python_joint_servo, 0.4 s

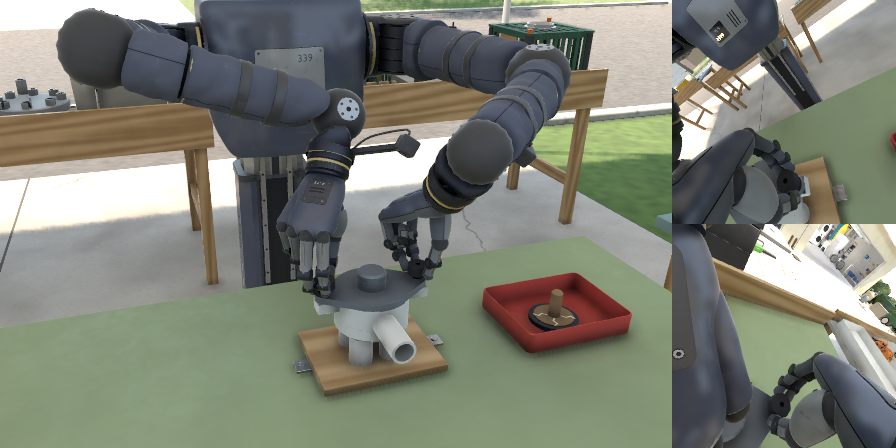R joints 103 15 -109 107 67 -94 128, 511 -50 136, 1 0 -100, 81 -58 1, 21, tips 16 28 124, 24 64 126, 6 63 126, -10 43 56, -22 42 50. L joints 90 20 -96 67 126 -100 -112, 507 87 136, 0 1 -100, 95 32 0, 21, tips 16 -28 124, 24 -63 125, 6 -64 125, -10 -43 56, -22 -42 51. Torso joints 700. Base. Camera 1221 -242 558, -87 26 -42, 28 96 0
right.servo_j([1.798, 0.270, -1.911, 1.869, 1.173, -1.636, 2.233])
right.gripper.move(0.021)
right.move_thumb(0.016, 0.028, 0.124)
right.move_index(0.024, 0.064, 0.126)
right.move_middle(0.006, 0.063, 0.126)
right.move_ring(-0.010, 0.043, 0.056)
right.move_little(-0.022, 0.042, 0.050)
left.servo_j([1.571, 0.348, -1.669, 1.174, 2.200, -1.746, -1.960])
left.gripper.move(0.021)
left.move_thumb(0.016, -0.028, 0.124)
left.move_index(0.024, -0.063, 0.125)
left.move_middle(0.006, -0.064, 0.125)
left.move_ring(-0.010, -0.043, 0.056)
left.move_little(-0.022, -0.042, 0.051)
torso.move(0.700)
base.move(0.000, 0.000, 0.000)

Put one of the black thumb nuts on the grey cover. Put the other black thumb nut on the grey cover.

right.servo_j([1.838, 0.408, -1.957, 1.998, 1.028, -1.358, 1.866])
right.gripper.move(0.029)
right.move_thumb(0.015, 0.023, 0.125)
right.move_index(0.024, 0.069, 0.126)
right.move_middle(0.006, 0.066, 0.126)
right.move_little(-0.021, 0.042, 0.050)
left.servo_j([1.577, 0.500, -1.672, 1.341, 2.243, -1.458, -1.578])
left.gripper.move(0.029)
left.move_thumb(0.016, -0.023, 0.124)
left.move_index(0.026, -0.068, 0.126)
left.move_middle(0.007, -0.068, 0.125)
left.move_little(-0.021, -0.041, 0.051)
